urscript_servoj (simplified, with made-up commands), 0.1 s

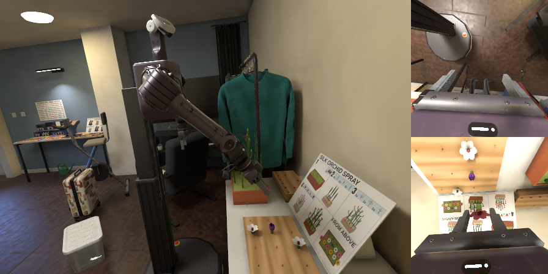R joints 69 74 -115 108 -11 -31 103, 477 -338 203, 58 -1 -82, 1 100 0, 47. L joints 51 120 -135 137 -11 -28 74, 46 364 210, 0 0 -100, 0 100 0, 110. Torso joints 924. Base. Camera 310 -1071 614, -7 97 -24, 99 4 -10
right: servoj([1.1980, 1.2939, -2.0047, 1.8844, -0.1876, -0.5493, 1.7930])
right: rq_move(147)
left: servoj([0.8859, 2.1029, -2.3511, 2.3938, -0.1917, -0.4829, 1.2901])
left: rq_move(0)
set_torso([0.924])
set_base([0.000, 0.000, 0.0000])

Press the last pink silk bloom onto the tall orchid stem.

right: servoj([1.2603, 1.2598, -1.9878, 1.9988, -0.3086, -0.6640, 1.8930])
right: rq_move(169)
left: servoj([0.8846, 2.1065, -2.3482, 2.3959, -0.1941, -0.4819, 1.2897])
set_torso([0.923])
set_base([0.000, 0.000, -0.0005])
